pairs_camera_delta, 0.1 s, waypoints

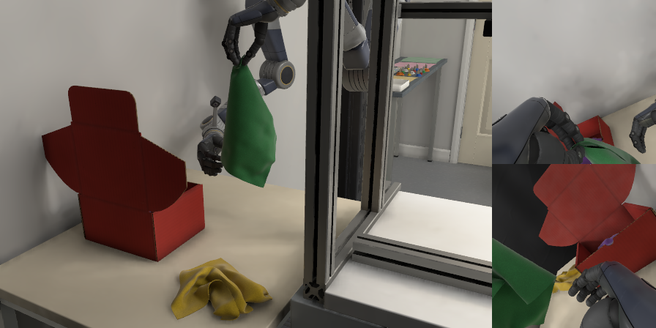R -46 -17 1280, 65 37 -66, -76 24 -61, 45, tips 15 17 124, 21 77 126, 4 77 126, -13 77 122, -28 79 109. L -9 -231 1093, -18 90 40, 94 28 -20, 0, tips 16 -41 123, 21 -56 125, 4 -56 125, -13 -52 122, -27 -54 110. Base. Camera 549, -3 -94 -34

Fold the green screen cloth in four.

R: position x=+1 y=-5 z=+0 rotation rx=+0.1 ry=+2.2 rz=+0.8 grip=+1 thumb thumb_x=+0 thumb_y=+0 thumb_z=+0 index index_x=+0 index_y=+0 index_z=+0 middle middle_x=+0 middle_y=+0 middle_z=+0 ring ring_x=+0 ring_y=+0 ring_z=+0 little little_x=+0 little_y=+0 little_z=+0 | L: position x=+3 y=+0 z=-3 rotation rx=-0.1 ry=-4.8 rz=-1.2 grip=-1 thumb thumb_x=+0 thumb_y=-1 thumb_z=-1 index index_x=+0 index_y=+2 index_z=-1 middle middle_x=+0 middle_y=-1 middle_z=+0 ring ring_x=+0 ring_y=-1 ring_z=+0 little little_x=+0 little_y=+0 little_z=+0 | base forward=+0 left=+0 turn_left=+0.0
